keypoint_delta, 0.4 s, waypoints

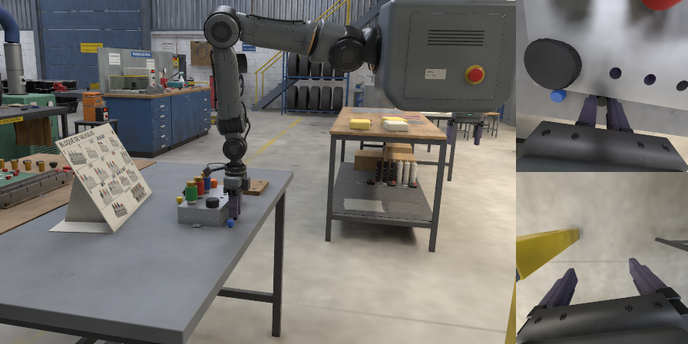R 800 280 1749, 0 100 0, -100 0 5, 94. L -65 460 1381, 0 100 0, 22 0 97, 21. Base. Camera 485, 0 23 97, 100 -2 0

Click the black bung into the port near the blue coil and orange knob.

R500500500 L500476501499500490503500509 B500500500
